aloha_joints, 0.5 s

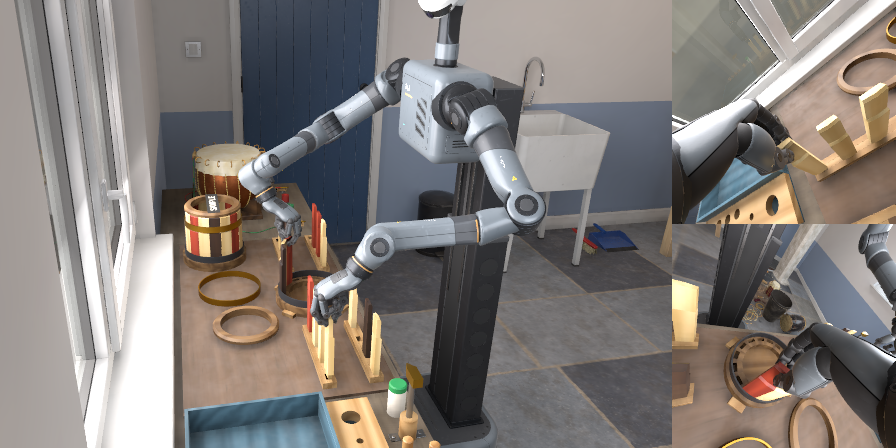R joints 45 29 -54 78 90 -88 -95, 485 -57 191, -1 0 -100, -77 64 1, 7, tips 17 35 124, 25 60 124, 6 58 125, -14 43 57. L joints -17 50 -8 110 32 -46 21, 471 409 197, 1 0 -100, -100 1 -1, 6, tips 17 -36 123, 25 -59 124, 6 -58 124, -13 -42 57. Torso joints 836. Base. Camera 794 1618 980, -24 -89 -40, -97 25 3
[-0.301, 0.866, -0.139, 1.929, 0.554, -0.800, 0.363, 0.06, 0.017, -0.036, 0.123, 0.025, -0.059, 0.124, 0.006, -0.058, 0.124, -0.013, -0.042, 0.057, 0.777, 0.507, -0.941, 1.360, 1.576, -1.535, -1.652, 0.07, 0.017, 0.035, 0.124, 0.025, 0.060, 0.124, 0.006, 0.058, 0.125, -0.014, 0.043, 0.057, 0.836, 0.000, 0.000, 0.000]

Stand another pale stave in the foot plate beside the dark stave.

[-0.185, 1.065, -0.161, 1.946, 0.954, -0.801, 0.046, 0.00, 0.022, -0.069, 0.106, 0.023, -0.040, 0.116, 0.006, -0.041, 0.115, -0.013, -0.041, 0.057, 0.781, 0.520, -0.931, 1.386, 1.584, -1.547, -1.635, 0.24, 0.017, 0.026, 0.123, 0.026, 0.068, 0.124, 0.006, 0.067, 0.125, -0.013, 0.041, 0.060, 0.836, 0.000, 0.000, 0.000]
